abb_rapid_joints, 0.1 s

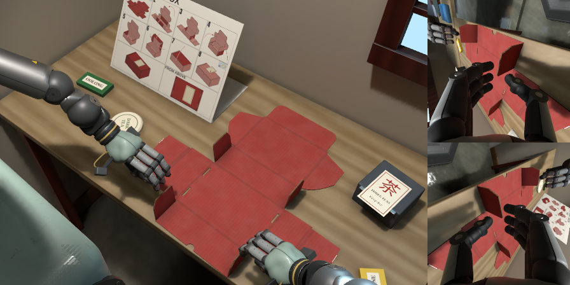R joints 80 66 -120 115 -18 11 50, 432 -147 95, 13 73 -67, 11 66 74, 20, tips 0 -20 145, 23 18 147, 0 18 147, -23 18 147. L joints 76 69 -115 116 -18 11 49, 431 155 96, 15 -74 -66, -12 65 -75, 20, tips 0 20 145, 23 -18 147, 0 -18 147, -23 -18 147. Torso joints 820. Base. Camera 66 -349 990, 47 41 -78, 65 -76 -1
T_ROB_R: MoveAbsJ [79.9,66.3,-119.7,115.1,-17.5,11.2,50.3], vmax, fine, tool0;
T_ROB_R: g_MoveTo 20.1;
T_ROB_R: Set_thumb [0.0,-20.1,145.1];
T_ROB_R: Set_index [23.0,17.8,146.6];
T_ROB_R: Set_middle [0.0,17.8,146.6];
T_ROB_R: Set_ring [-23.0,17.8,146.6];
T_ROB_L: MoveAbsJ [76.0,68.6,-115.3,115.7,-18.5,10.9,49.1], vmax, fine, tool0;
T_ROB_L: g_MoveTo 19.9;
T_ROB_L: Set_thumb [0.0,20.0,144.8];
T_ROB_L: Set_index [23.0,-17.5,146.6];
T_ROB_L: Set_middle [0.0,-17.5,146.6];
T_ROB_L: Set_ring [-23.0,-17.5,146.6];
Set_torso [820.2];
Set_base [0.0,0.0,0.0];

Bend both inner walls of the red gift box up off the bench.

T_ROB_R: MoveAbsJ [80.0,68.4,-118.6,111.4,-17.9,14.4,50.8], vmax, fine, tool0;
T_ROB_R: g_MoveTo 20.3;
T_ROB_R: Set_thumb [0.0,-20.3,144.9];
T_ROB_R: Set_index [23.0,18.1,146.7];
T_ROB_R: Set_middle [0.0,18.1,146.7];
T_ROB_R: Set_ring [-23.0,18.1,146.7];
T_ROB_L: MoveAbsJ [74.1,72.6,-113.9,114.9,-15.1,8.9,52.7], vmax, fine, tool0;
T_ROB_L: g_MoveTo 19.8;
T_ROB_L: Set_thumb [0.0,20.1,144.7];
T_ROB_L: Set_index [23.0,-17.8,146.7];
T_ROB_L: Set_middle [0.0,-17.8,146.7];
T_ROB_L: Set_ring [-23.0,-17.8,146.7];
Set_base [-0.1,-0.1,0.0];
